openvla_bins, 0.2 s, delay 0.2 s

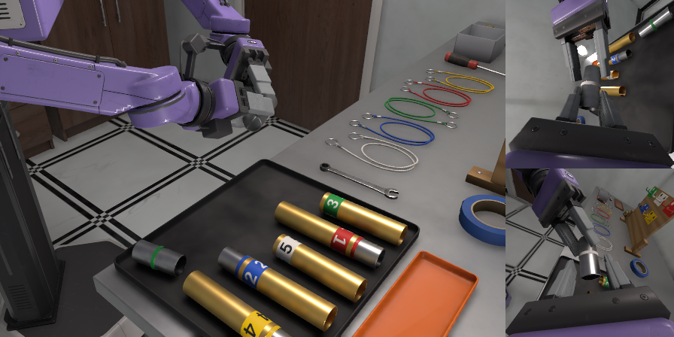R -2 -92 775, 61 1 79, 77 -26 -59, 53. L 14 -116 817, 29 75 -59, -34 66 67, 35. Camera 553, 0 -83 -56

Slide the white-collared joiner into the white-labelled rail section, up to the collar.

122 128 121 128 128 128 143 128 128 128 128 128 128 67
